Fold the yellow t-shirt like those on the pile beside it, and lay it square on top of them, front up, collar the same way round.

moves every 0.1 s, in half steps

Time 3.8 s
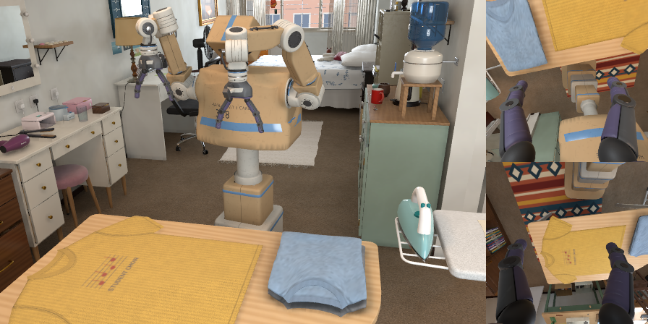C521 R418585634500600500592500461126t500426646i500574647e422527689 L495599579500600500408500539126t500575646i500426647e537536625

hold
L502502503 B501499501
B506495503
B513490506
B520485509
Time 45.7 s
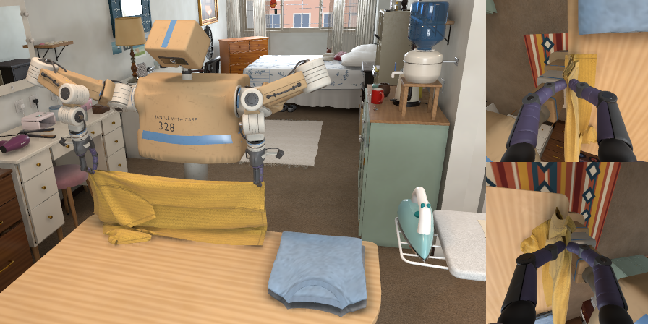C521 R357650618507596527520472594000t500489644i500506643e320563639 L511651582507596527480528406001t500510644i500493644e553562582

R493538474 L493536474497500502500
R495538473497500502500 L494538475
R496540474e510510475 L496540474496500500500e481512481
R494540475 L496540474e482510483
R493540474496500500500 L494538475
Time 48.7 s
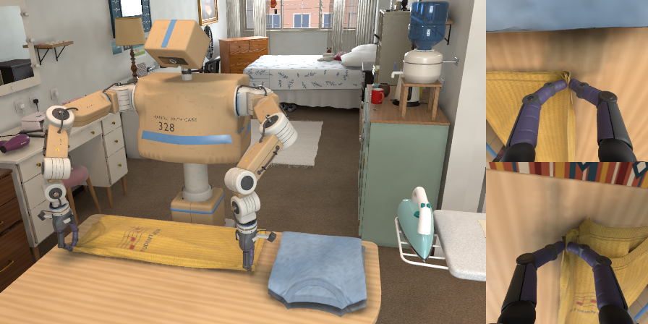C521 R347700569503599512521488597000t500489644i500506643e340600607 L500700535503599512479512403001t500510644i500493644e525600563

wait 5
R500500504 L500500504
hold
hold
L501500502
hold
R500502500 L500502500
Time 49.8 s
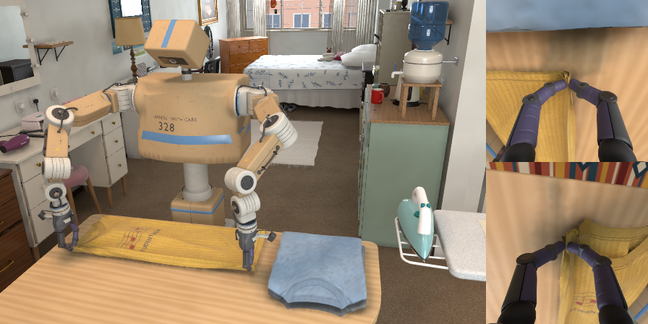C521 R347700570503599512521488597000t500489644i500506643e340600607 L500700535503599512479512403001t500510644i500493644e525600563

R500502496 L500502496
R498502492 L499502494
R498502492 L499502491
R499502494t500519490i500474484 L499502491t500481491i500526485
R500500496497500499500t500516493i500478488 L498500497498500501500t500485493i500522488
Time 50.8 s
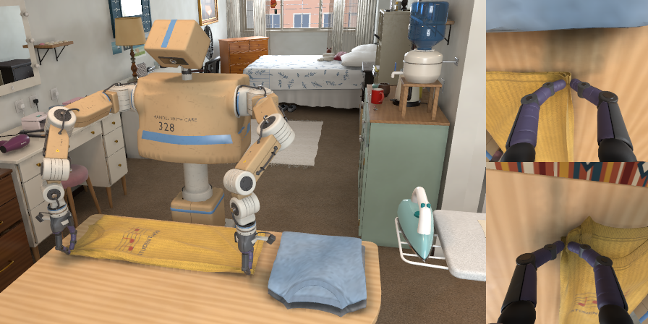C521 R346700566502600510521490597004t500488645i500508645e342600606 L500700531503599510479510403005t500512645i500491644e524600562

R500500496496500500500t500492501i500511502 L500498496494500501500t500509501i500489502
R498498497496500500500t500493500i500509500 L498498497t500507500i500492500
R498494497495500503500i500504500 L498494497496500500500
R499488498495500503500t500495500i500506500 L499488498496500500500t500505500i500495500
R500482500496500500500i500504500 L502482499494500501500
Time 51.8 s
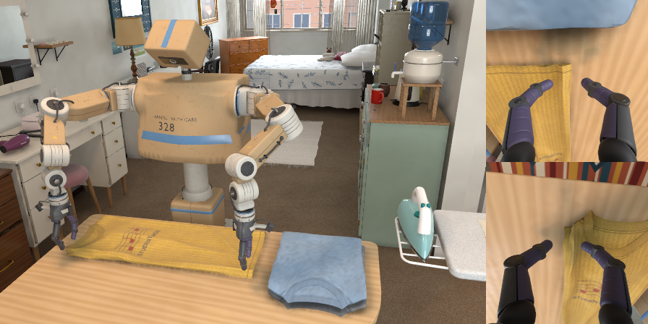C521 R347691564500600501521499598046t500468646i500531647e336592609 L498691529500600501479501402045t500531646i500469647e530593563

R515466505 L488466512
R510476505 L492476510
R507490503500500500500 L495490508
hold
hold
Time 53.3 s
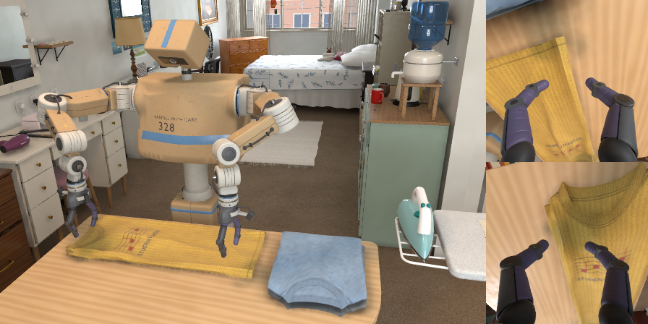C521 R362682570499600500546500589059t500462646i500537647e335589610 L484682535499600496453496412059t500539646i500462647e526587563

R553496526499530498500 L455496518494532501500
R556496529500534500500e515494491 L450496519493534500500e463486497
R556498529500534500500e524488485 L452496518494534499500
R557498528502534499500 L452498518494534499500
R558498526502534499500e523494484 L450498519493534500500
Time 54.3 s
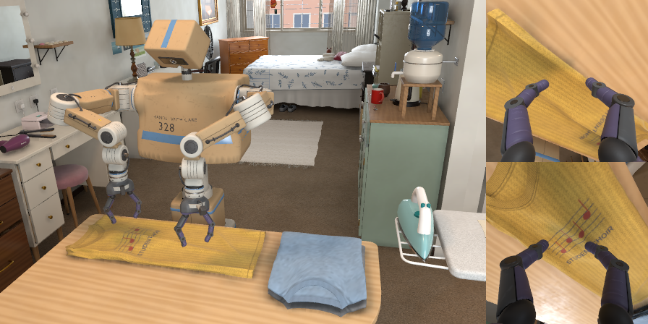C521 R392681584500600500588500548059t500462646i500537647e348587603 L458680543497599486411491456060t500539646i500462647e506584563

R558502530500532500500 L449502520493532497500
R558506530500532500500 L449506520492532498500
R561508531500532500500 L446510519491532496500
R560508529500532500500 L448508518492530495500
R558510530500530500500e553498486 L450510519493530497500
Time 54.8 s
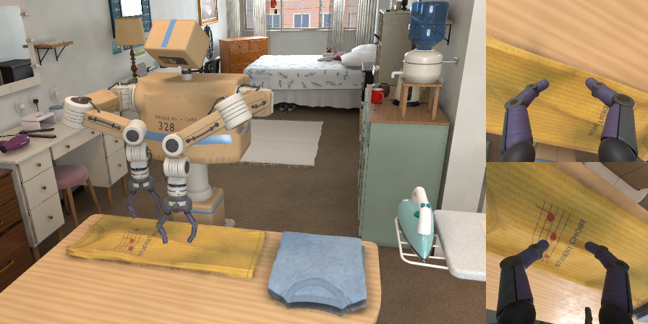C521 R410682593500600500599500516059t500462646i500537647e362589598 L442682548495598480401493488060t500539646i500462647e491584566

R558510530500530500500e556492489 L451512520493528497500
R556510527499528498500e552504494 L455512518492526495500
R553514526501526497500e546510495 L455514518494524494500
R551516525502524499500e545518496 L458516516495522496500
R551520525500522500500e548520499 L459524513496520498500e469530514
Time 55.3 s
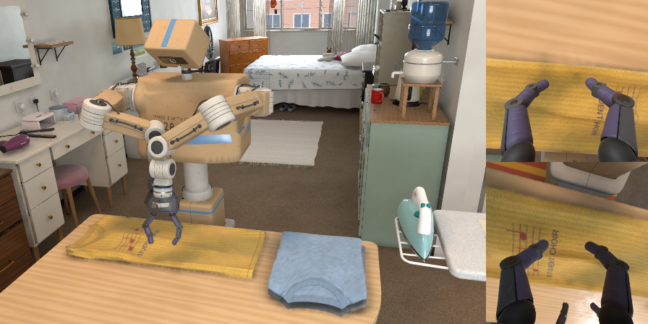C521 R424686600500600500600500491059t500462646i500537647e377591596 L429686552494597476401497512060t500539646i500462647e478587572

R551528525500522500500e549526500 L460534515496518498500e469546514
R544534522499518498500 L470536512496514498500e476546515
R538542519499514498500 L477540509497510499500e483550510
R523540511500508500500 L489538505497506499500e491544508
R511538507500504500500 L496536505e500540504
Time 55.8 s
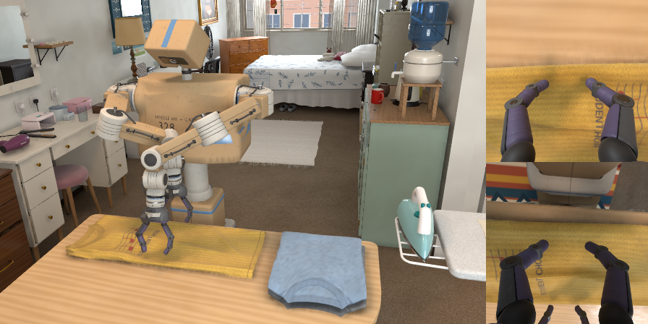C521 R434695604500600500598501478059t500462646i500537647e389600597 L423696554494597475403500523060t500539646i500462647e472600575

R502534503e498532504 L499530503e506532501
R499532503 L501528502e504528502
R498526501 L501522502e504520502
R500520500e497520502 L501518502e502516503
R501514502e495516503 L501512502e501510502
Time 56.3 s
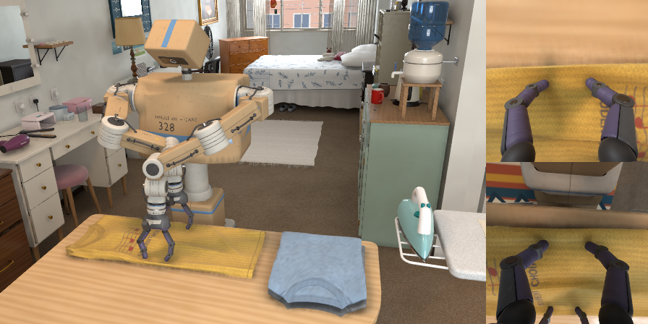C521 R434702604500600500597500478059t500462646i500537647e389607598 L423702554494597475403499522060t500539646i500462647e473608576

Re498506501
Ri500501500
hold
Ri500502500
R501506502 L501504502
R501508502 L501506502
R501510502t500503499i500496500 Lt500497500i500504500
Rt500508499i500490499 L501506502t500492499i500512499
Rt500513498i500484498 Lt500487498i500519497
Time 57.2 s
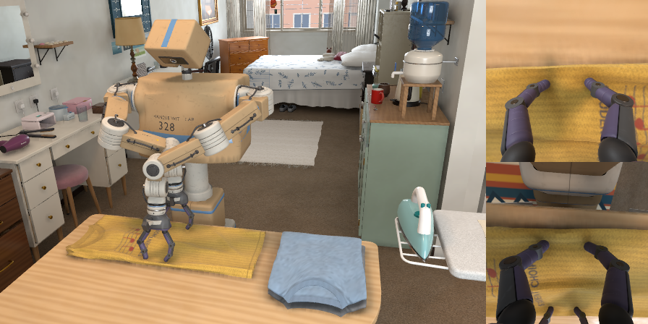C521 R434702604500600500598500478052t500464645i500534645e388608598 L423702554494596474403500522051t500535646i500467646e473608576

Rt500512499i500483498 Lt500488498
Rt500512498i500485497 Lt500490499i500512498
Rt500507500i500492500 Li500505500
Rt500504500i500498500 Lt500497500i500501500
Rt500498501i500505502 Lt500503501i500495502
Rt500493502i500511503 L501504502t500507501i500490502
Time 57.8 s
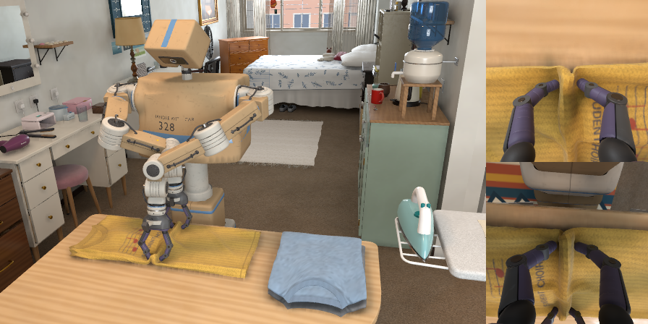C521 R434703604500600500597500478027t500475644i500519644e389609598 L422702554493596475403499522028t500524644i500480644e473608576

Rt500492502i500513503 Lt500508501i500488502
Rt500491502i500513503 Lt500508502i500488502
Rt500492502i500513502 Lt500507502i500489502
Rt500492502i500512502 Li500491502
Ri500511502 Lt500505501i500492502
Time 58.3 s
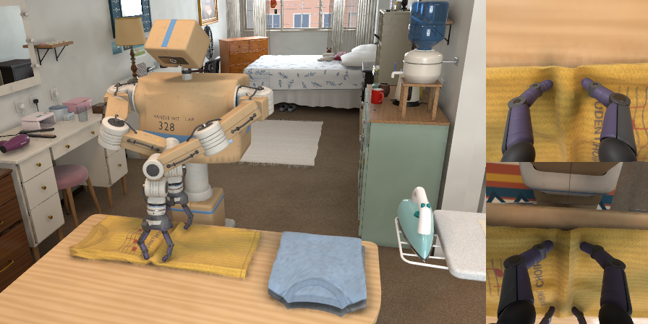C521 R434702604500600500597500478044t500469646i500530646e389608598 L422702554493596475403499522047t500532646i500469646e473608576

Rt500501500i500498501 Lt500498500i500503500
Rt500506499i500490499 Lt500492498i500510498
Rt500511498i500483497 Lt500487497i500517496
Rt500511498i500482496 Lt500487497i500518496
Rt500507499i500490498 Lt500493499i500510498
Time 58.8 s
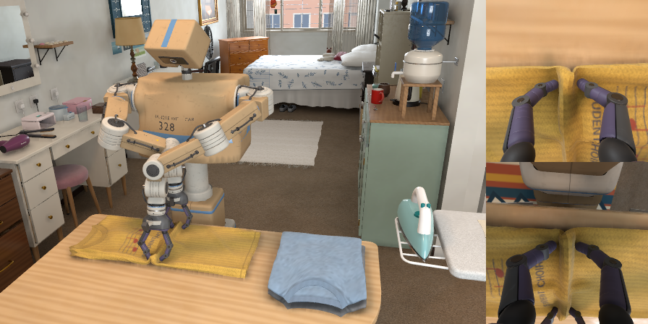C521 R434702604500600500597500478025t500476644i500518644e389609598 L422702554493597475403499522024t500522644i500481643e473608576

Ri500497500 Li500503500
Rt500500501i500503502 Lt500501501i500497502
Rt500496502i500508503 Lt500505502i500492503
Rt500494502i500512503 Lt500508502i500488503
Rt500493502i500512503 Lt500508502i500488503
R499508503t500493502i500512503 Lt500508502i500489502
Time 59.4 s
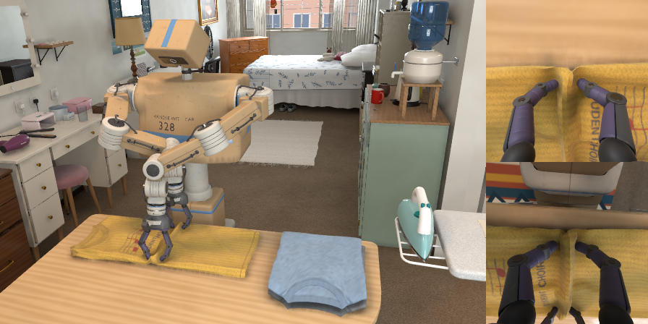C521 R434702604500600500597500478029t500476645i500521645e389608598 L422702554493596475403499522031t500525645i500477645e473608576

Rt500493502i500511503 Li500491502
Rt500493502i500511502 Lt500505501i500492501
Rt500495502i500509502 Lt500501500i500498501
Rt500495502 Lt500496499i500506499
Rt500500501i500499501 Lt500490498i500514497
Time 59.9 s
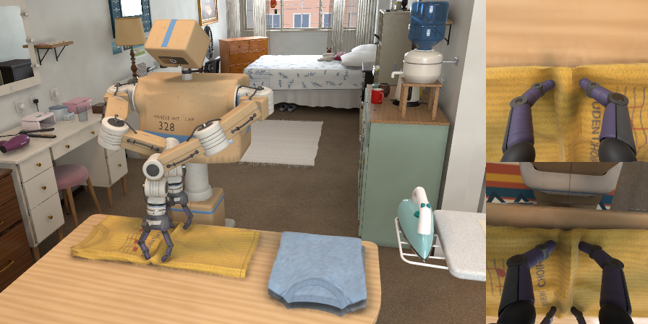C521 R434702604500600500597500478036t500474646i500526646e388608598 L422702554493596475403499522038t500528646i500473646e473608576

Rt500504499i500492499 Lt500485496i500521494
Rt500509498i500486497 Lt500485496i500521493
Rt500515495i500478493 Li500513496
Rt500517494i500477491 Lt500495500i500505500
Rt500513496i500484494 Lt500500501i500499502
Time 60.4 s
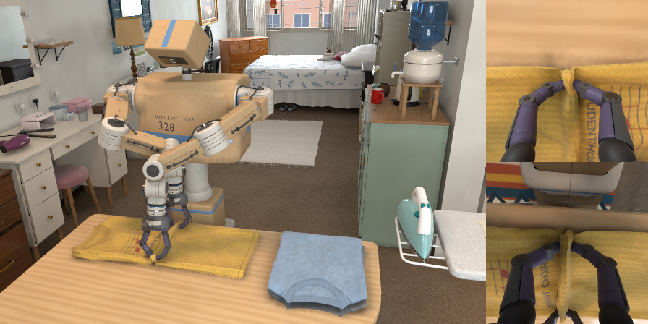C521 R434703604500600500597500478006t500486642i500509641e388609598 L422703554493597475403499522006t500514643i500491642e473608576

Rt500505500i500494500 Lt500505502i500492503
Rt500501501i500499501 Lt500508502i500488504
Rt500500502i500501502 Lt500508503i500488504
Rt500499502i500502502 L501504502t500508502i500489503
Ri500503502 Lt500504502i500496502
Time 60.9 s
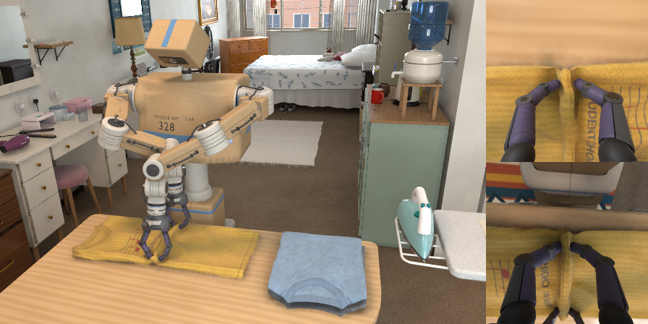C521 R434703604500600500597500478006t500487643i500510643e388609598 L422702554493596475403499522021t500519645i500482645e473608576

Rt500497502i500504502 Lt500502502i500497502
Rt500495502i500507502 Lt500499500i500502500
Rt500493502i500509503 Lt500494498i500509497
Rt500492502i500509502 Lt500493498i500511497
Rt500491503i500509503 Lt500495499i500507498
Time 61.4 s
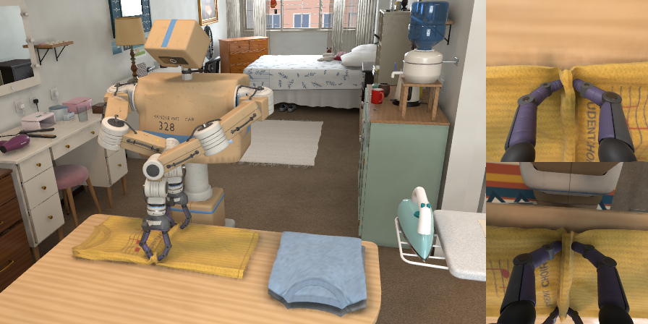C521 R434702604500600500597500478014t500484644i500515645e388609598 L422702554493597475403499522011t500516644i500488644e473608576

Rt500491503i500509503 Lt500499500i500501500
Rt500498501i500501501 Lt500499500i500501500
Rt500503500i500494499 Lt500500501i500500501
Rt500507498i500489497 Li500499501
hold
Rt500509497i500487495 Lt500497499i500504499
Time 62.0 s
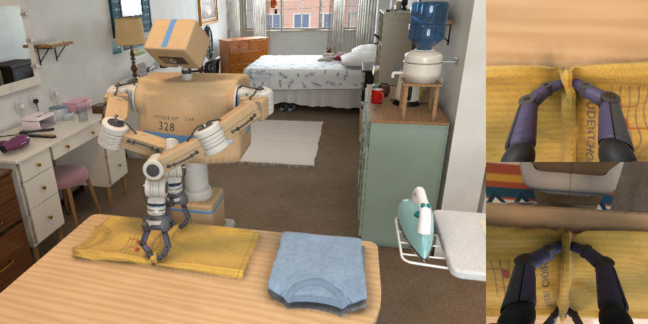C521 R434703604500600500598500478006t500487644i500510644e388609598 L422702554493596475403499522011t500515645i500487645e473608576

Rt500507498i500490496 L503506501t500495499i500507498
Rt500511496i500484493 Lt500490496i500514494
Rt500511496 Lt500485494i500520491
Rt500517492i500475486 Lt500480491i500527485
Rt500518491i500474485 Lt500481491
Rt500521489i500469481 Lt500478488i500531481
Rt500521489i500468480 Lt500478488i500532480
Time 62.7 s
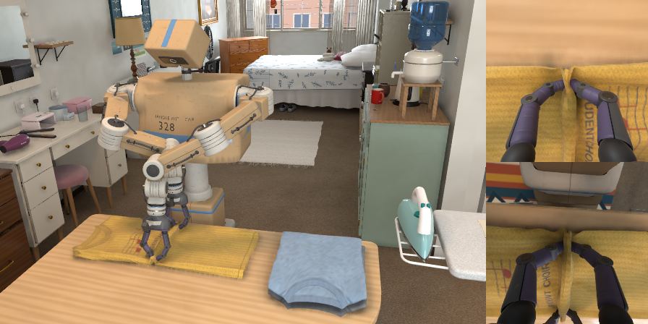C521 R434703604500600500597500478002t500490643i500509644e388609598 L422703553493596475403499522003t500511644i500491644e473608576

Rt500521489 Lt500477487i500533479
Rt500522488
hold
hold
R501508502
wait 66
R499502503 L501500502
R499492503e492502502 L501490502e498486501
R501478502i500467479e491494505 L501476502e499470503
R501464502e494480506 L501462502e499458503
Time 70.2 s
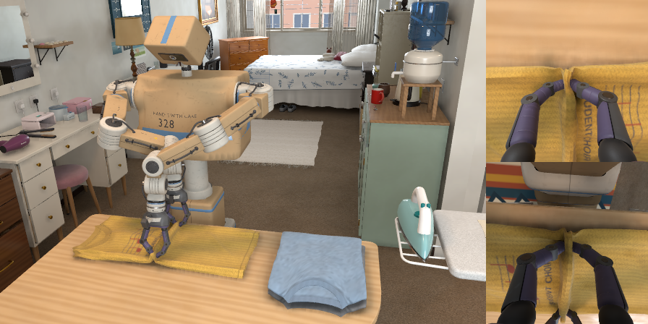C521 R434699604500600500598500478002t500490643i500509644e387608598 L422698553493597475403499522003t500511644i500491644e473605576

R500456504e493470504 L502456503e498454501
R499448503e492464502 L502448503e502448499
R501450502e494462501 L501450502e500450500
R501456502e497462502 L500454500e498452501
R501462502e497466502 L501462502e498458501
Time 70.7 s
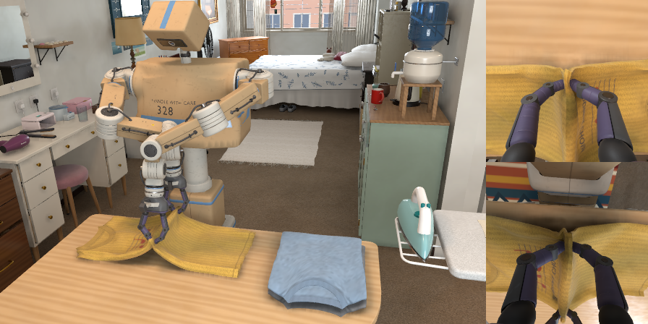C521 R434686604500600500598500478002t500490643i500509644e386599599 L423686553494597475403499522003t500511644i500491644e473592576

R501464502e497468502 L499464503e498460501
R499466503e498468501 L499464503e498462501
R499468503e498470501 L501466502e498464501
R501468502e498470501 L501466502e500464500
R501470502e499470503 L501470502e498466501
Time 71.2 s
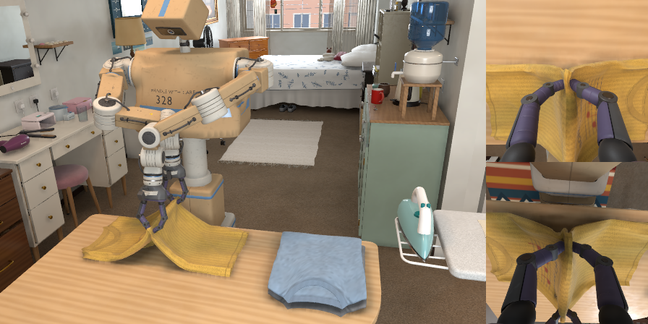C521 R434675604500600500598500478002t500490643i500509644e386591600 L422675553494597475403499522003t500511644i500491644e473582576

R501468502e498468504 L502468503e499464503
R501462502e497464502 L502462503e498458501
R499460503e497464502 L501460502e498456501
R499460503e497464502 L501460502e498456501
R501462502e498464501 L501460502e498458501
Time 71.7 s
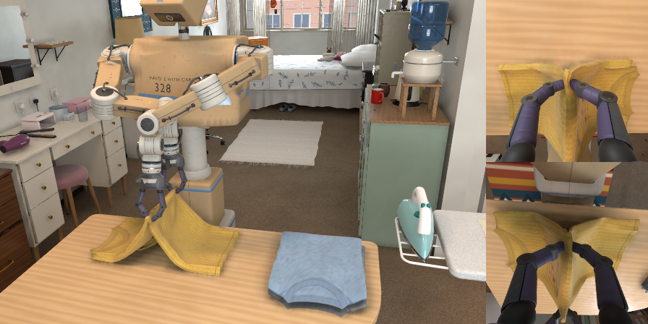C521 R434664604500600500598500478002t500490643i500509644e385583601 L423664553494597475403499522003t500511644i500491644e473571577

R501462502e498466501 L501462502e498458501
R499470503e499470503 L501470502e498464501
R499482503e499474503 L502480503e498474504
R501492502 L502492503
hold
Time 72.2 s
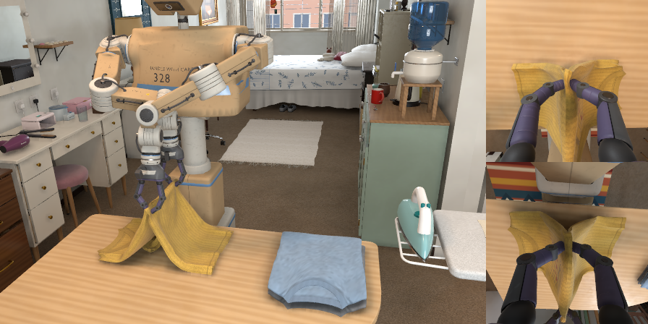C521 R434659604500600500597500478002t500490643i500509644e385576602 L423658554494597475403499522003t500511644i500491644e473563577

hold
hold
hold
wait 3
R501494502 L499492503
R502484503e500480493 L499482503
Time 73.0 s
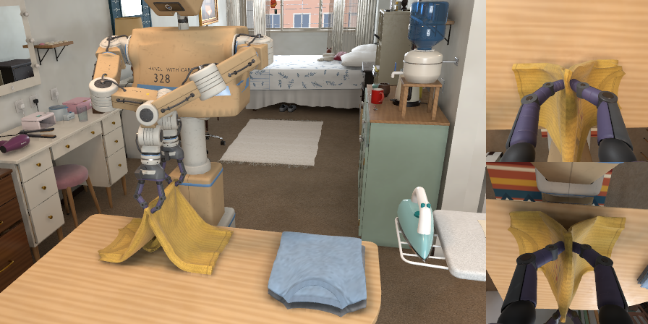C521 R434658604500600500598500478002t500490643i500509644e385576601 L422657554493597475403499522003t500511644i500491644e473563577

R502472503e502462487 L501472502
R501464502e501452486 L503464501
R499458503e501446486 L500456500
R499454503e499444487 L500452500501500497500
R500452500e500440488 L501452502
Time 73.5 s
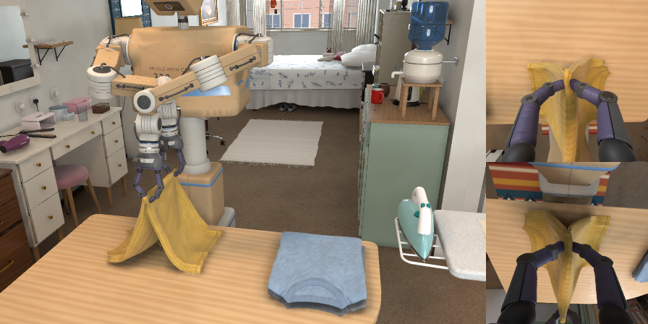C521 R434647604500600500598500478002t500490643i500509644e386564598 L422647553494597475403500522003t500511644i500491644e474556575

R500452500e504436491 L501452502500500500500
R501452502e503440493 L502452499
R501452502e498436497 L500450500
R500452500e498434501 L500452500
R497450499e495434503 L501452497
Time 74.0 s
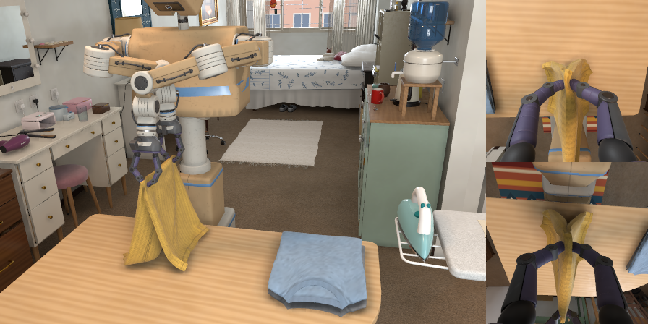C521 R434634604500600500598500478002t500490643i500509644e386547597 L422633553494597475403500522003t500511644i500491644e475547574

R499450498500498500500e494434506 L501450497500498500500
R496452498e494438509 L502450496500496500500e497452507
R494452494501496502500e490436511 L503452493502494499500e497446511
R491454494501492502500e489438513 L504454491502494499500e497452511
R489460493501490502500e484452512 L507460489501490502500e501460509
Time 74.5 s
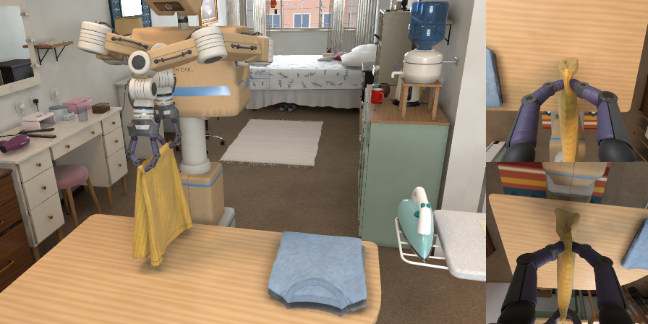C521 R432620602499600500598501482002t500490643i500509644e385530599 L423620550495597475402500519003t500511644i500491644e476535575

R488466491501488502500e483466510 L509466488501488502500e502464508
R489476493501490502500e487470510 L508474490503490501500
R491484494501492502500e492472510 L505482492503492501500
R496492498e496486505 L505492497
hold
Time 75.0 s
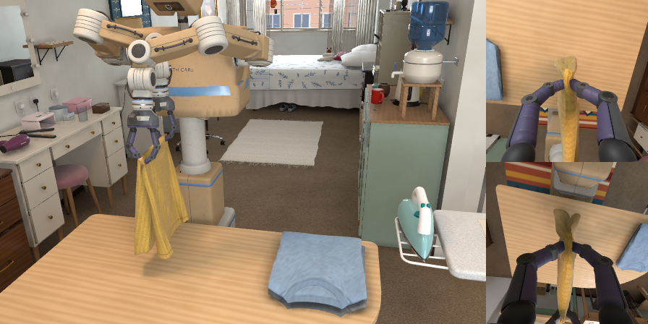C521 R430614599498600501599502490002t500490643i500509644e382523602 L424613547496597477401498511003t500511644i500491644e477530576

hold
hold
hold
hold
hold
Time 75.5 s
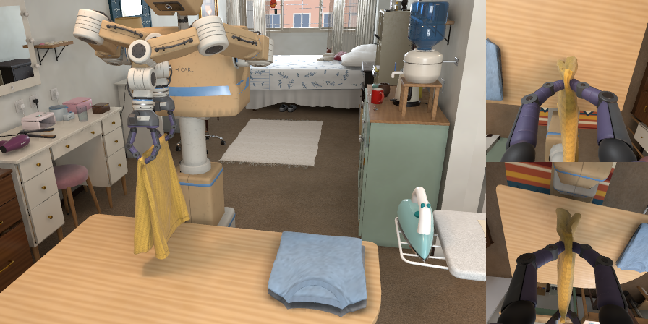C521 R430614600498600501599502490002t500490643i500509644e382523602 L424613547496597476401498511003t500511644i500491644e477530576

hold
hold
hold
hold
hold
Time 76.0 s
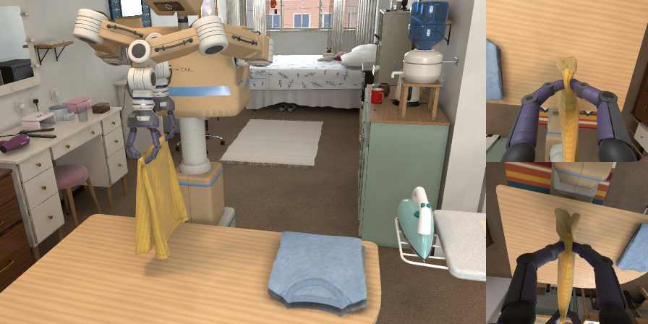C521 R430614600498600501599502490002t500490643i500509644e382523601 L424613547496597476401498511003t500511644i500491644e477530576

hold
hold
hold
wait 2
R497500499498496501500 L502498499499496503500
R493496497498494501500 L504496495499494503500
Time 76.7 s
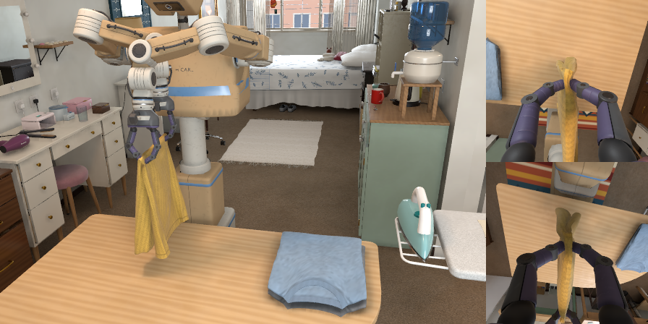C521 R429613599498600500600502491002t500490643i500509644e382522602 L424613547495597476400498510003t500511644i500491644e477530576

R491494494499492503500 L505494492501492502500
R489494490500490504500 L505492490502490503500
R485492488500490504500 L508490486500488504500
R483490484500488504500 L511490484500486504500
R481488481500484507500 L510488482501484506500
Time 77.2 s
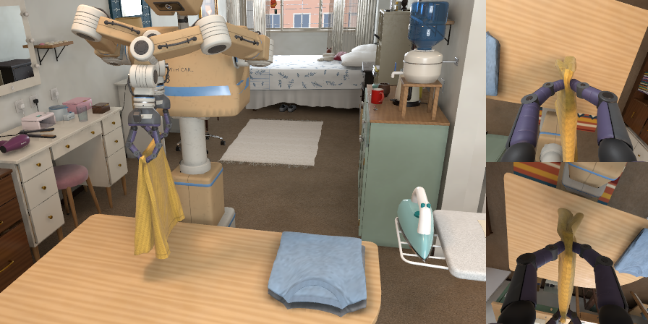C521 R425611595494600500600506502002t500490643i500509644e381520603 L426610542495597477400494498003t500511644i500491644e479529575

R480488479500482507500 L509488480502484508500
R477488474498480508500 L511488477502482508500
R475488471498480508500 L513488476501480509500
R472488466499478510500 L514488473499476510500
R471490464497476511500 L514490470499476510500
